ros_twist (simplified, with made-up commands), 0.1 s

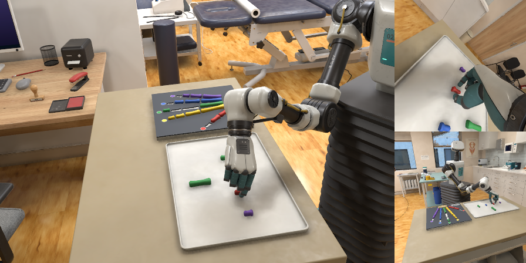R 616 -97 824, 15 -10 -98, 56 83 0, 11, tips 15 28 124, 15 65 125, 6 43 74, -10 40 66, -21 39 60. Base. Camera 1148 429 1458, -52 -68 -52, -77 63 -6

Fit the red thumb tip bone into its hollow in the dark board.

twist: {linear: {x: 0.009, y: -0.005, z: -0.020}, angular: {x: 0.00, y: 0.00, z: 0.00}}
gripper: {position: 0.005}
thumb: {thumb_x: 0.000, thumb_y: 0.000, thumb_z: 0.000}
index: {index_x: 0.000, index_y: 0.000, index_z: 0.000}
middle: {middle_x: 0.000, middle_y: 0.000, middle_z: 0.000}
ring: {ring_x: 0.000, ring_y: 0.000, ring_z: 0.000}
little: {little_x: 0.000, little_y: 0.000, little_z: 0.000}
cmd_vel: {linear: {x: 0.000, y: 0.000}, angular: {z: 0.00}}
